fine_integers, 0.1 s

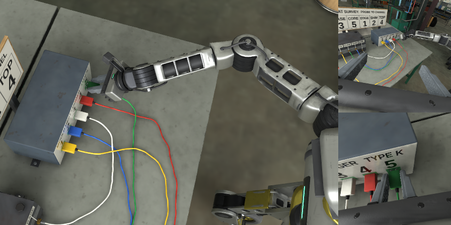R 698 -260 60, 74 0 -67, 0 -100 0, 24. L 264 298 373, 63 -70 -32, -74 -67 1, 110. Camera 460 249 1108, -1 -42 -91, -97 -23 11
69824,-26044,6034,-28679,-54,-12807,2359,26439,29849,37342,20400,-8997,14530,11000

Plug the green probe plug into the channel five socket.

70747,-26023,6026,-28622,-52,-12922,0,26570,29854,37309,20408,-8989,14516,11000
